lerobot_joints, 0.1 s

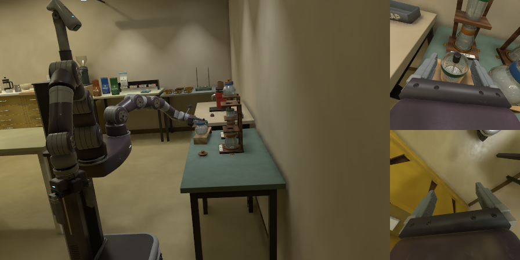R joints 77 15 19 107 0 39 -46, 139 -535 849, 0 0 -100, 52 85 0, 94. L joints 61 73 18 35 -90 -56 -121, 534 668 794, 94 -1 -34, -1 -100 1, 80. Torso joints 571. Base. Camera 582 -1294 1303, -6 96 -27, 100 4 -8
{"right_j1.pos": 77.4, "right_j2.pos": 14.9, "right_j3.pos": 19.0, "right_j4.pos": 106.9, "right_j5.pos": 0.3, "right_j6.pos": 39.5, "right_j7.pos": -46.1, "right_grip.pos": 100, "left_j1.pos": 61.3, "left_j2.pos": 72.8, "left_j3.pos": 18.3, "left_j4.pos": 35.3, "left_j5.pos": -90.5, "left_j6.pos": -56.1, "left_j7.pos": -120.8, "left_grip.pos": 85, "t1.pos": 570.9, "forward.pos": 0.0, "left.pos": 0.0, "turn_left.pos": 0.0}

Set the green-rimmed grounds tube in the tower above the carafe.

{"right_j1.pos": 77.4, "right_j2.pos": 14.9, "right_j3.pos": 19.0, "right_j4.pos": 106.9, "right_j5.pos": 0.3, "right_j6.pos": 39.5, "right_j7.pos": -46.1, "right_grip.pos": 100, "left_j1.pos": 61.4, "left_j2.pos": 72.9, "left_j3.pos": 18.2, "left_j4.pos": 35.2, "left_j5.pos": -90.7, "left_j6.pos": -56.2, "left_j7.pos": -120.6, "left_grip.pos": 52, "t1.pos": 570.9, "forward.pos": -0.2, "left.pos": 0.2, "turn_left.pos": 0.0}
